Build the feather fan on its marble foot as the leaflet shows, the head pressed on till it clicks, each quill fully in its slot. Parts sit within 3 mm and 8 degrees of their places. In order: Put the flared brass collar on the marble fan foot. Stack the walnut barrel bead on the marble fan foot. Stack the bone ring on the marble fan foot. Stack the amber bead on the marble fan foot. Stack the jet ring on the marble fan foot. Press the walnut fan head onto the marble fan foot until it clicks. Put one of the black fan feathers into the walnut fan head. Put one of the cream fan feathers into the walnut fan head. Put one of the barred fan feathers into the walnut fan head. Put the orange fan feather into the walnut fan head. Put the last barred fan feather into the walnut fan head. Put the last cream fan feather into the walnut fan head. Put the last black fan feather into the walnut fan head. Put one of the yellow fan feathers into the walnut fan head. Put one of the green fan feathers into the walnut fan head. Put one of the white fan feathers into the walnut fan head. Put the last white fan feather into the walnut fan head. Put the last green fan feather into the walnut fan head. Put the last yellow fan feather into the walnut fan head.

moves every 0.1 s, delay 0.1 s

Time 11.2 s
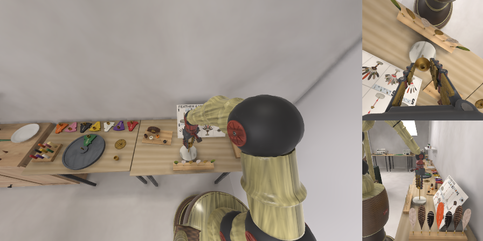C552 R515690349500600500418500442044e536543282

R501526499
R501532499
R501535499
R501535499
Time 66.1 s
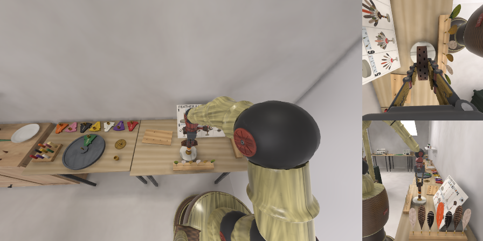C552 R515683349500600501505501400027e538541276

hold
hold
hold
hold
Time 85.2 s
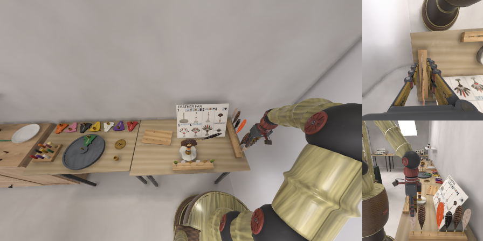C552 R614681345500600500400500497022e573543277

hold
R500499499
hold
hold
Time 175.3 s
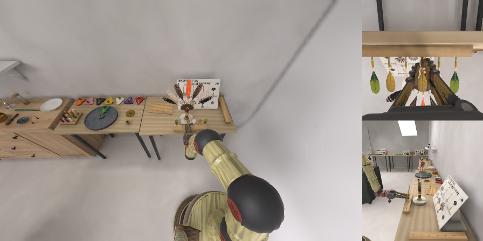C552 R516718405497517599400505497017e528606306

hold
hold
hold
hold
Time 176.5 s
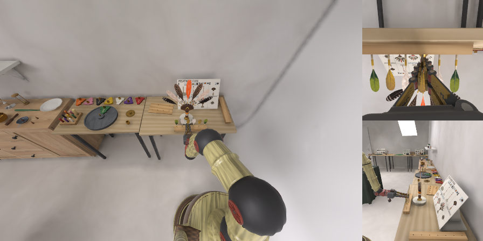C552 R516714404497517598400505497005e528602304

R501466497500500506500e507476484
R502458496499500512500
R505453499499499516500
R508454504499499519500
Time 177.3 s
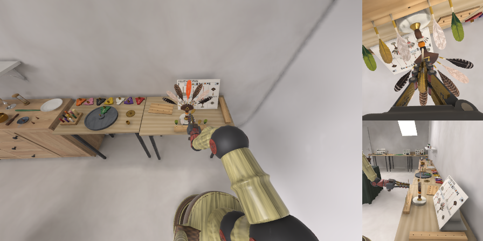C552 R523683411490516598406466496005e541580293

R533471534500500520500
R531475533500500520500
R524481527499500517500
R515488520499500513500
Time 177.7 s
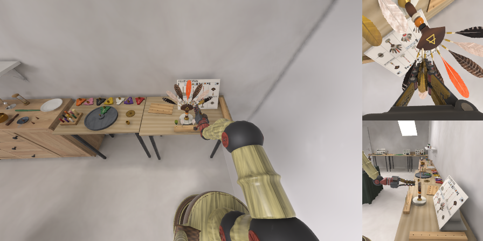C552 R535673425485514598420440496005e548578296

R504497511500501508500
R497502503500501504500
R495503499
hold
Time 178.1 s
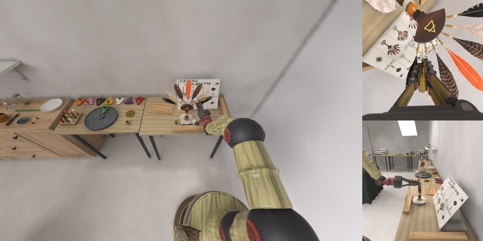C552 R536673430484513598426432497005e549580298

hold
hold
hold
hold
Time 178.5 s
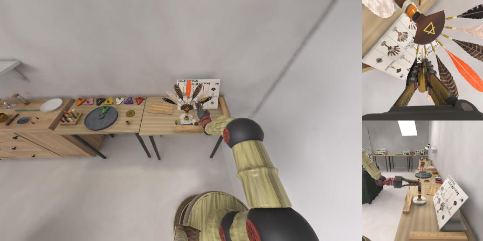C552 R536673430484513598426433497005e549580298

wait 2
R499502501500499499500
R497505504499498499500
R496505503
R496503500
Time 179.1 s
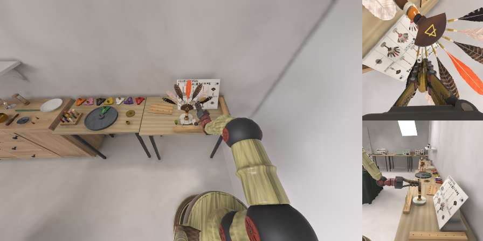C552 R535675431482514597426433496005e548581300

R496502498
R497501498
R498500499
R500499499
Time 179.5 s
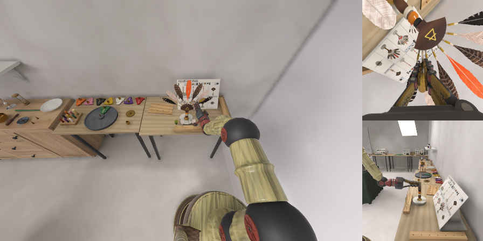C552 R533676431483514597426433496005e548582301

hold
hold
R496503498
R491507498
R491508498
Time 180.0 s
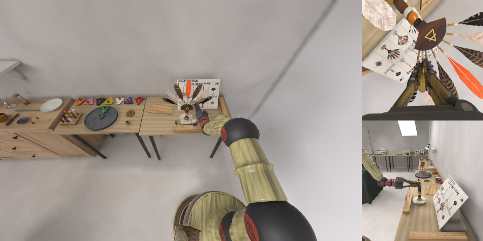C552 R532678431482514597426433496005e546583302

R494506498
hold
R500499498500500500510
R501498498500500500505
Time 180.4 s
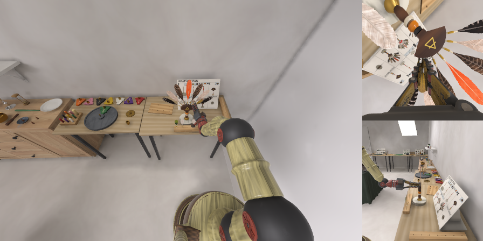C552 R530680431483514597426433496005e546585302

hold
hold
hold
hold
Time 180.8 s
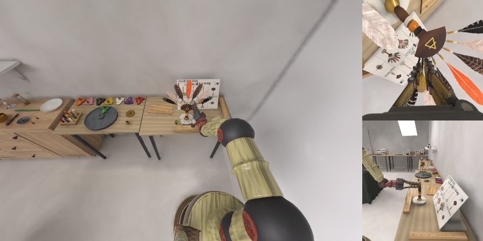C552 R530680431483514597426433496013e546585302

R500498499
hold
hold
hold
R502498491500500499505
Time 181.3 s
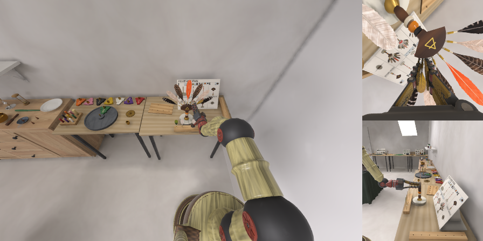C552 R530680431483514597426433496011e546585302

R503498482500500498500
R507501472500500495500
R512504467501500490500
R517509461501500485500
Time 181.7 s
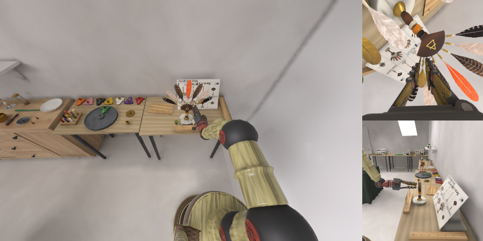C552 R532682421484515597421439496016e547582297

R520511458502501483500
R521515458502501482500
R520518463501500482500
R519523473501500483500
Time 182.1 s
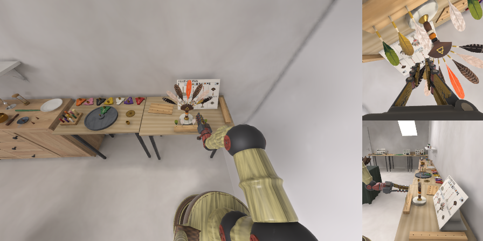C552 R540688405488517598408462496016e549581292

R518531481501501484500
R518539489502501483500
R519543494502501482500
R519543496501501483500e506537526
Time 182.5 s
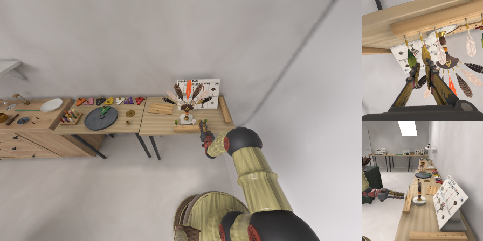C552 R547704399493518598401486496016e551592298

R517539497501501484500
R513530497501501488500
R509518497501501492500
R504507497
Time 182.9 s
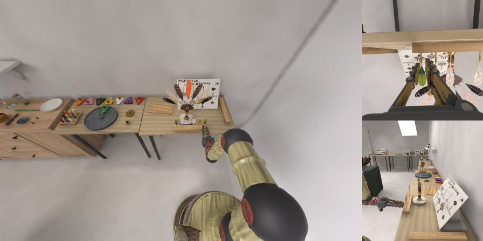C552 R553717398497517599400504497016e553604304

hold
R501498500
hold
hold
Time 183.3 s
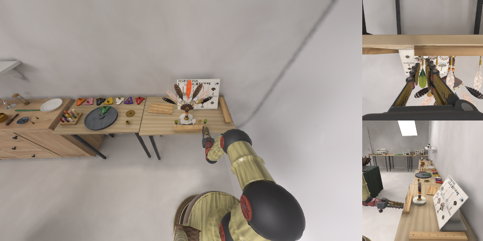C552 R553718399498517599400505497016e553604305

R500498499
hold
hold
hold
R501499505
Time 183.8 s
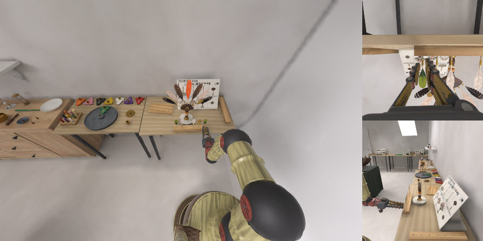C552 R553718399498517599400505497016e553604305

R500499510
R499499513
R500499511499500499500
R501497510
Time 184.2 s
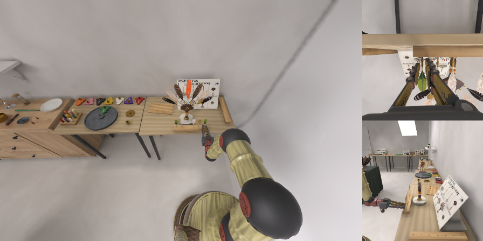C552 R552718403498517598400505497016e553605306

R501498507
R500498504
hold
hold
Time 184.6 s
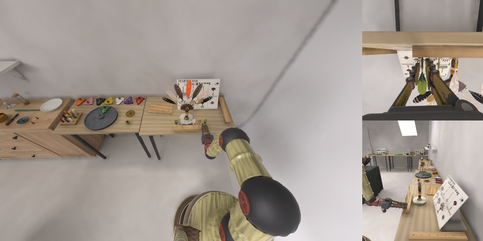C552 R552718406498518598400505497016e553605307

R501498498500500500484
hold
hold
hold
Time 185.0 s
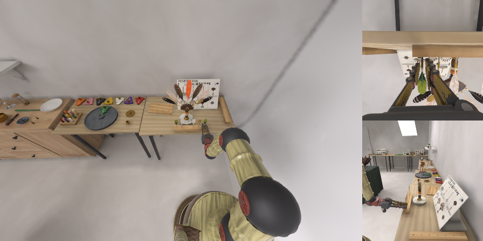C552 R552718406498518598400506497014e553605307

hold
hold
hold
hold
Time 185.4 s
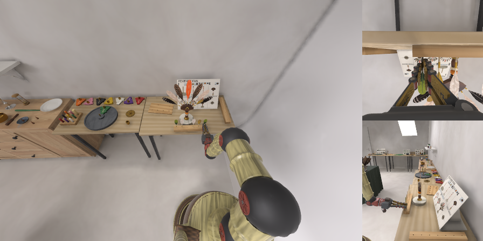C552 R552718406498518598400506497006e553605307

hold
hold
R501492499
R501484499
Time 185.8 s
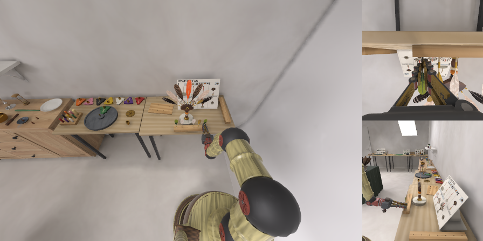C552 R552717406498518598400506497005e553604307

R501478499
R501474499500500501500
R502466500500500504500
R503458501500499507500
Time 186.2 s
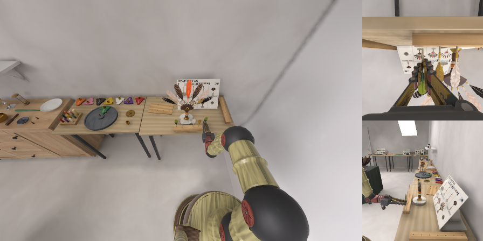C552 R553707406498518598400503497005e553595303

R499451504500499510500
R492447510500500512500
R482448516500500512500
R474453520500500512500
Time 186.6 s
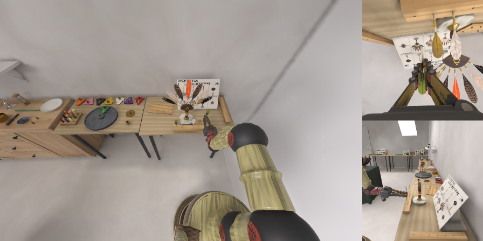C552 R549686410494518598401487497005e551580295

R470457524500499512500
R468460526500499513500
R469463528500499513500
R471468528500499512500
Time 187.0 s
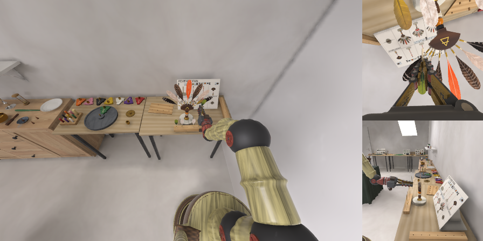C552 R536670421491517598405470496005e546573293

R479479526500499510500
R487491521500500508500
R493502512500500505500
R495506504
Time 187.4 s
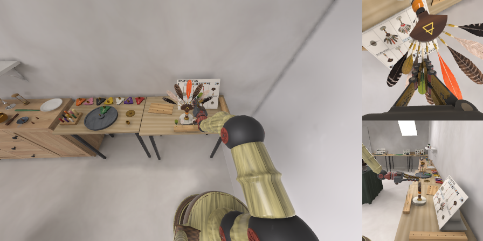C552 R529666431489516598409459496005e544573296

R497504499
hold
hold
hold
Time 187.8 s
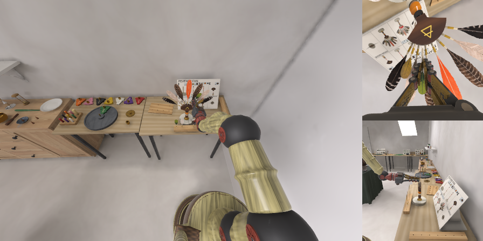C552 R528667431488516598409459496005e543574297

hold
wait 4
R501500499498499500500
R500502499497498499500
R499503499
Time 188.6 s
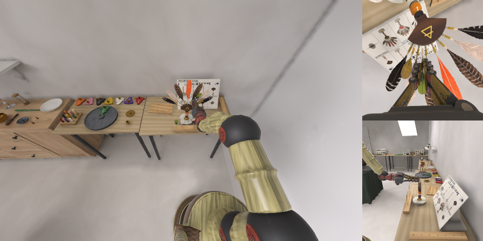C552 R528668431488517598409459496005e544574297

R498505498499500500500
R497504498
R497503498
hold
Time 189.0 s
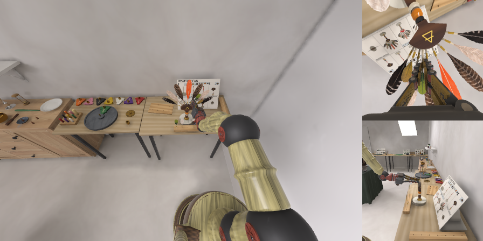C552 R527670431487519597409459496005e543575298

R501499499
hold
hold
R498504498
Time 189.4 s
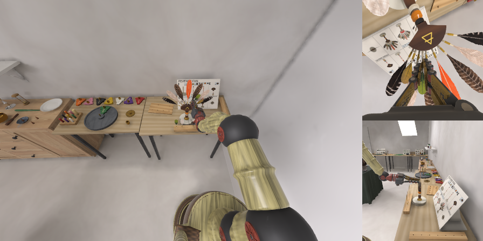C552 R527671431487519597409459496005e543575298

R495509498
R495511498
R496507498
R499502498
